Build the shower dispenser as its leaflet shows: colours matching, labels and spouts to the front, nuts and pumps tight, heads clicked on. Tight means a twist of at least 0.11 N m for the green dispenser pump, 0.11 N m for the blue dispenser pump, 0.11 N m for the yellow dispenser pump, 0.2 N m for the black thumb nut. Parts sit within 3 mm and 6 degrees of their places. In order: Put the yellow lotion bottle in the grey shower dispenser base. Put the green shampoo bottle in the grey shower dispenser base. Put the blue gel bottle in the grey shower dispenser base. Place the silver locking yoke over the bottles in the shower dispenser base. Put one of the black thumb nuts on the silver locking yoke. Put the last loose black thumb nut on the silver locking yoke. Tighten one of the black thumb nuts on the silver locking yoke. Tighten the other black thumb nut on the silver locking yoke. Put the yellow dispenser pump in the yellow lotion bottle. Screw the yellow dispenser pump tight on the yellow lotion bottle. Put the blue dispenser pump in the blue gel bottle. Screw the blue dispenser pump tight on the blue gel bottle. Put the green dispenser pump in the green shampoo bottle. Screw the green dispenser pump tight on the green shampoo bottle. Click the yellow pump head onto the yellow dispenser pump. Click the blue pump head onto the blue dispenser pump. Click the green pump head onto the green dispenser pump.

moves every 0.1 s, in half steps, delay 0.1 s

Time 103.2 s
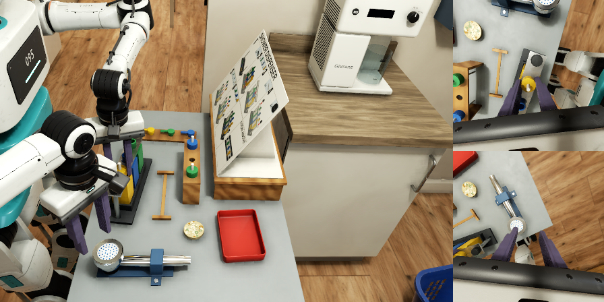C540 R450657360500600500447500415051e403598301 L449672422500600500406500466034e451595496

hold
L500500500500500500500
L500500500500494500500
L500500500500458500500e498490499
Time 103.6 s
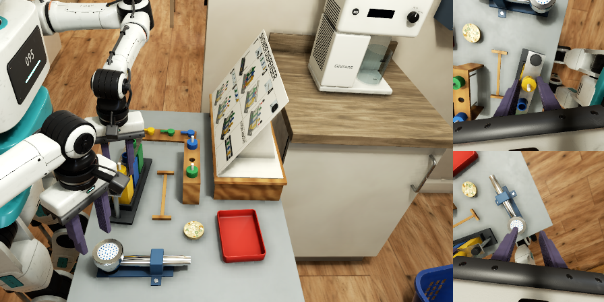C540 R450657360500600500447500415051e403598301 L449672422500600500409500460041e451595496

L500500500500418500500
L500500500500402500500
L500500500501402498500e498486499
L500500500501402498500
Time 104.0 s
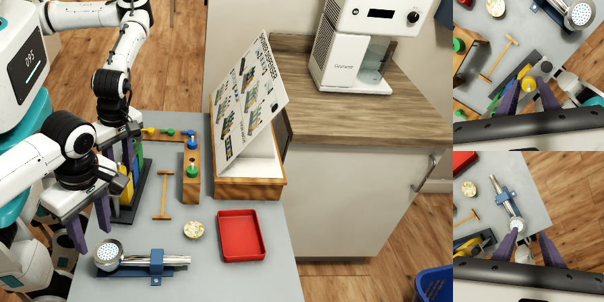C540 R450657360500600500447500415051e403598301 L449672422500600500451500413041e451593496

L498500499500400500500
L500500500500400500500e497484497
L502500501500408500484
L500500500500442500500
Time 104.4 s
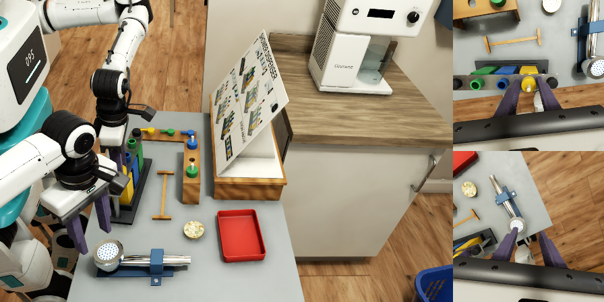C540 R450657360500600500447500415051e403598301 L449672422500600500523500403041e450590496

hold
hold
hold
hold
L500500500500506500500
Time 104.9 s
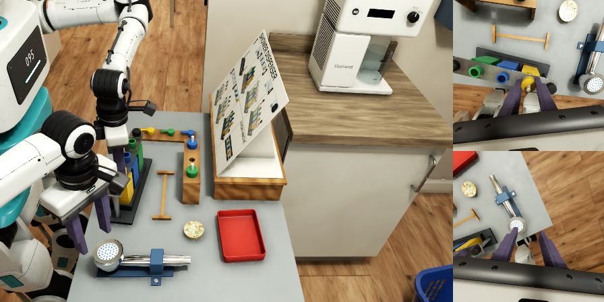C540 R450657360500600500447500415051e403598301 L449672422500600500531500405032e450590496

L500500500500540500490
L500500500500578500500
L500500500500592500500e501506503
L500500500500594500500
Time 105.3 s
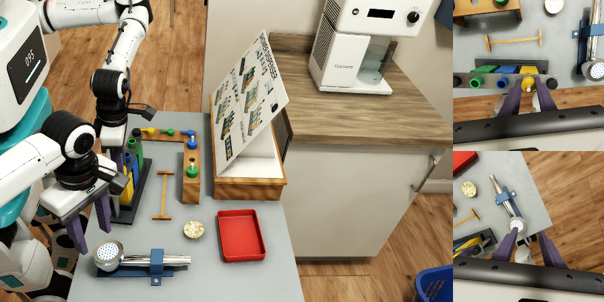C540 R450657360500600500447500415051e403598301 L449672422500600500492500400032e450592496

L500500500500596500500
L500500500500592500500
L500500500500574500500e501506498
L500500500502552501500
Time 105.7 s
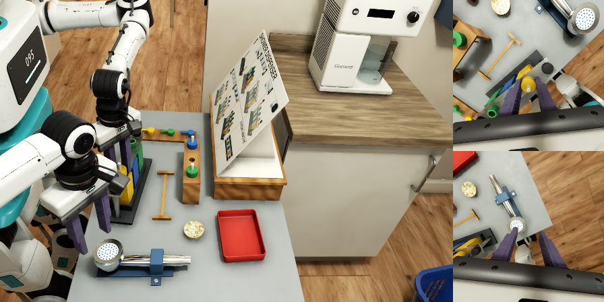C540 R450657360500600500447500415051e403598301 L449672422500600500430500429032e451594496

L499500502502528501500
hold
L499500502500502500500
hold
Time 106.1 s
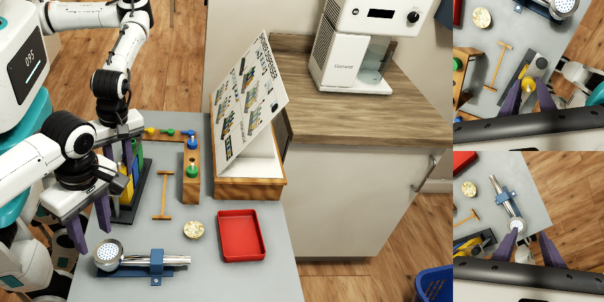C540 R450657360500600500447500415051e403598301 L449672422500600500418500442032e451594496

L500500500500500500514
L500500500500500500509
hold
hold
hold
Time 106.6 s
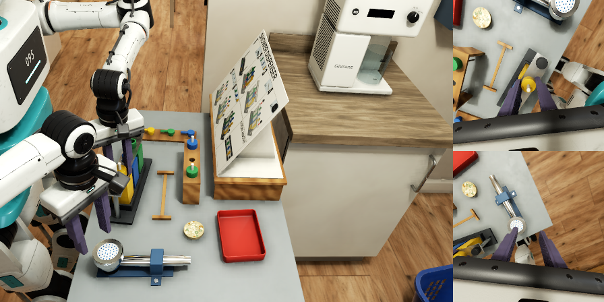C540 R450657360500600500447500415051e403598301 L449672422500600500419500442046e451594496

hold
L500494500
L500464500
L503434503
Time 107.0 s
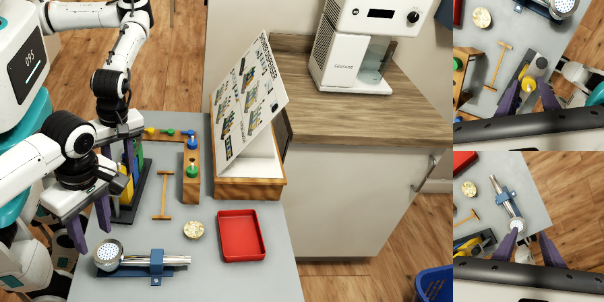C540 R450657360500600500447500415051e403598301 L449671422500600500418500442041e451593497

L512430512500494500500e492460514
L527442524502484501500
L551468545502472501500
L571496564500460500507
